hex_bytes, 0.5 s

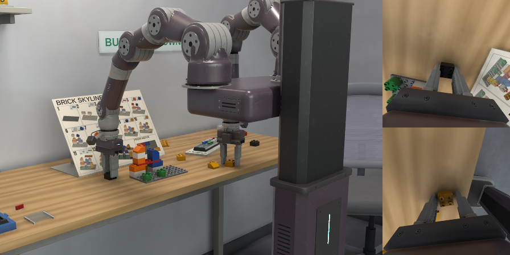R 147 461 1694, 0 100 0, 87 0 -49, 46. L -284 459 1545, 0 100 0, -75 0 67, 30. Base. Camera 1261, 0 19 98, 100 1 0

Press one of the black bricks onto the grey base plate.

7FD7F6829800800800EEE800800800800800800FFF800800800
